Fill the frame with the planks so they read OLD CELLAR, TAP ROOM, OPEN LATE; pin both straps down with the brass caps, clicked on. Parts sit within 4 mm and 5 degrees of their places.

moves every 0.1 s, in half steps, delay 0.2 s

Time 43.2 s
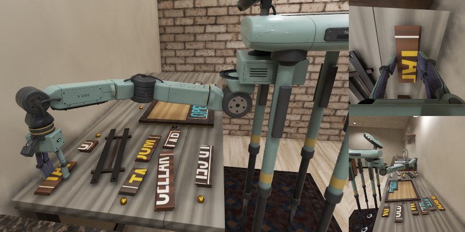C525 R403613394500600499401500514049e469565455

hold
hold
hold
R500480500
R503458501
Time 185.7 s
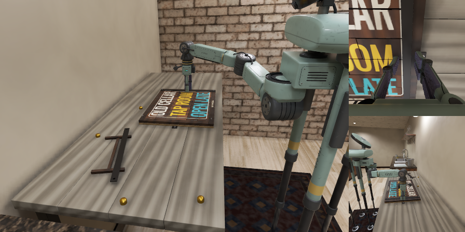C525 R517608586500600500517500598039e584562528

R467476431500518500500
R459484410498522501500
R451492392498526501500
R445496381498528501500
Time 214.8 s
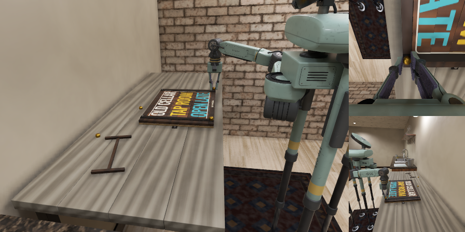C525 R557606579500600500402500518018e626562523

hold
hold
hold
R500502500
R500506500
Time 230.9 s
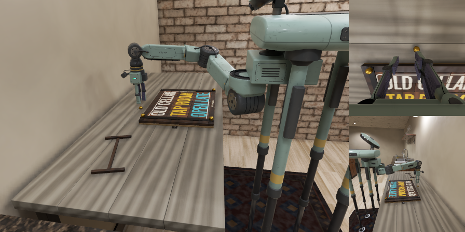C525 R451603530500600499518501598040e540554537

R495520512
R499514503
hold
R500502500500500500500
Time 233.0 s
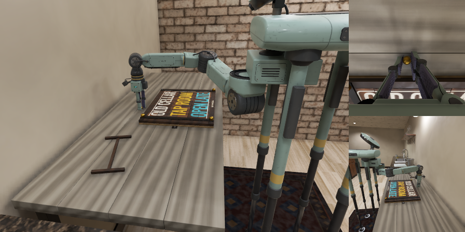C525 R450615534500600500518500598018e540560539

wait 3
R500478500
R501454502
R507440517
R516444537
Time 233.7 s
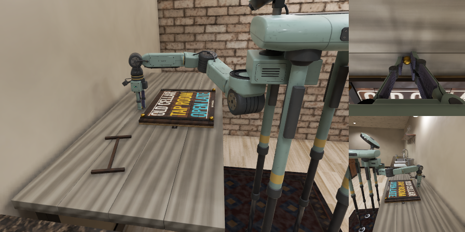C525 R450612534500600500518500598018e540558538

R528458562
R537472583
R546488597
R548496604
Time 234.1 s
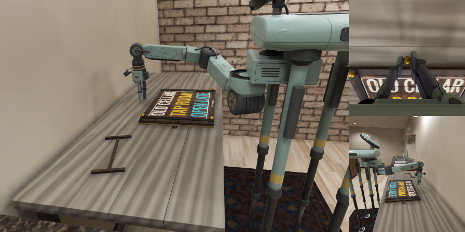C525 R454602543500600500518500598018e545555539

R550500610
R550502610
R550502610
R549500608
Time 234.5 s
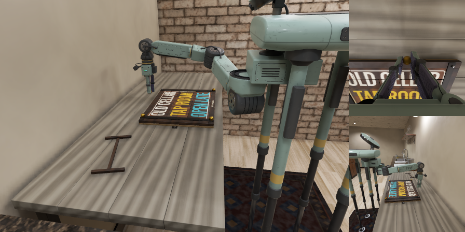C525 R463601562500600499518501598018e549555540

R543504595
R537508585
R526512563
R517514541
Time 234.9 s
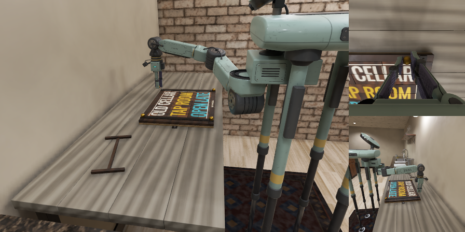C525 R473601584500600499518501598018e551557541

R506514519
R502512506
R498508501
R500504500
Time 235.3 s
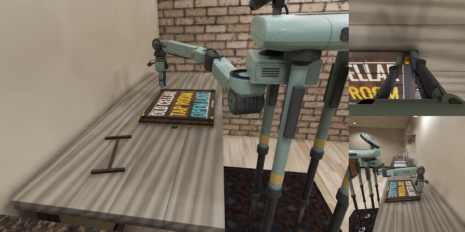C525 R477604593500600500518500598018e549559541

hold
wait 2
R499502498500500500492
R499506498
R499510498
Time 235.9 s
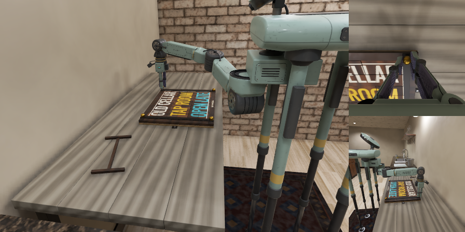C525 R477605593500600500518500598018e549560541

R500512500
R500510500
hold
hold
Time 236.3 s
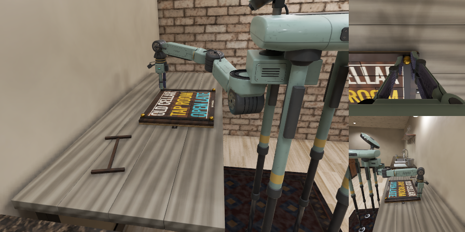C525 R477607593500600500518500598018e550560541

hold
R500502500
R500506500
R500512500
R500516500
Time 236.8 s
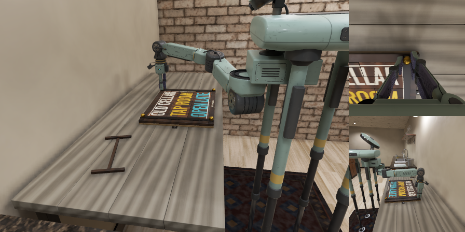C525 R477608593500600500518500598018e550561542

hold
hold
R500508500
R500502500
R500498500
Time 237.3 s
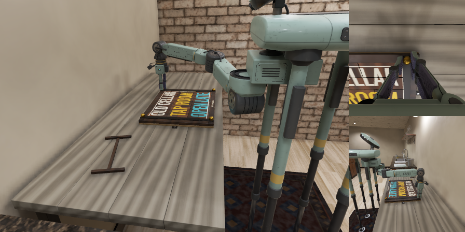C525 R477608593499600501518500598018e550561542

R500494500
hold
hold
R500494500500500500522
hold
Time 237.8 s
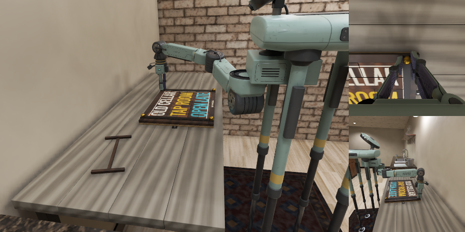C525 R477608593500600500518500598018e550561542

hold
hold
hold
hold
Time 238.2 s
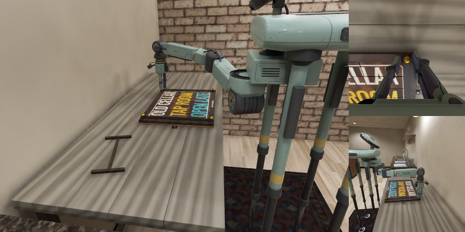C525 R477607593500600500518500598033e550561541

R500490500
R500474500
R505456490
R517442476
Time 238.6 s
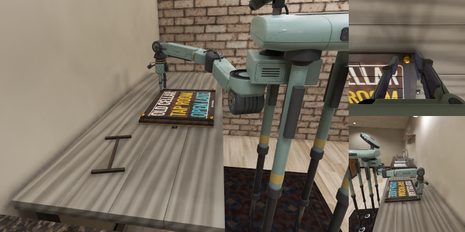C525 R477607593500600500518500598040e550560541

R526434462
R528432457
R526436458
R525436460
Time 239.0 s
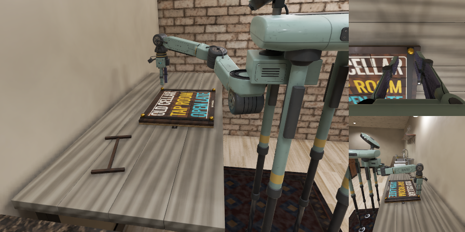C525 R480594588500600501518499598040e556553540

R521448468
R511472482
R503494495
hold
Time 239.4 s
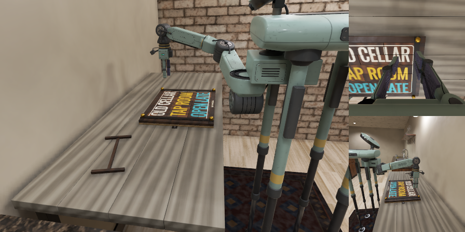C525 R485582580500600501518499598040e562547539

hold
hold
hold
hold
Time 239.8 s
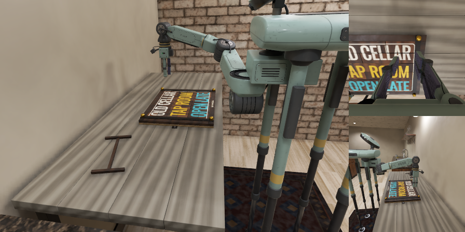C525 R485582580500600500518500598040e561547539

hold
hold
hold
hold
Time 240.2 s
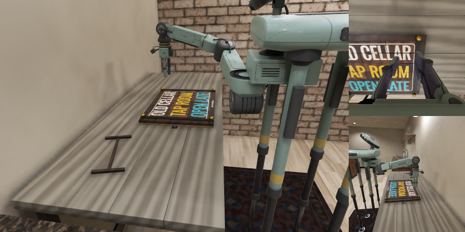C525 R485582580500600500518500598040e561547539

hold
hold
hold
hold
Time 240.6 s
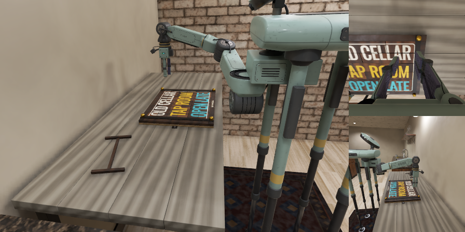C525 R485582580500600500518500598040e561547539

done
